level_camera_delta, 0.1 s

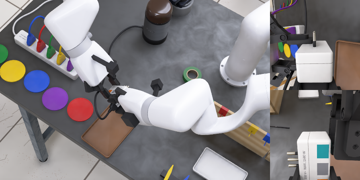R 4 1185 644, 57 71 -42, -60 1 -80, 34. L 32 1161 577, -55 70 45, 55 72 -43, 35. Camera 1313, 6 88 47, 100 -7 0

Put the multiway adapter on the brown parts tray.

R486498492500506500481 L503502518502504499480
